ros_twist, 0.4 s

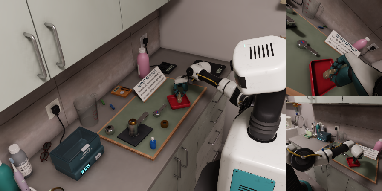R 452 -669 70, 8 0 -100, 99 -10 8, 7, tips 15 33 124, 23 58 126, 6 52 124, -10 44 55, -22 42 51. Base. Camera -9 564 1022, 40 -71 -59, -89 -45 -7

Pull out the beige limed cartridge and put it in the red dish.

twist: {linear: {x: -0.002, y: -0.001, z: -0.007}, angular: {x: 0.00, y: 0.00, z: 0.05}}
gripper: {position: 0.007}
thumb: {thumb_x: -0.005, thumb_y: -0.048, thumb_z: 0.015}
index: {index_x: 0.007, index_y: 0.043, index_z: 0.019}
middle: {middle_x: 0.000, middle_y: 0.003, middle_z: 0.000}
ring: {ring_x: 0.000, ring_y: 0.000, ring_z: 0.000}
little: {little_x: 0.000, little_y: 0.000, little_z: 0.000}
cmd_vel: {linear: {x: 0.000, y: 0.000}, angular: {z: 0.000}}
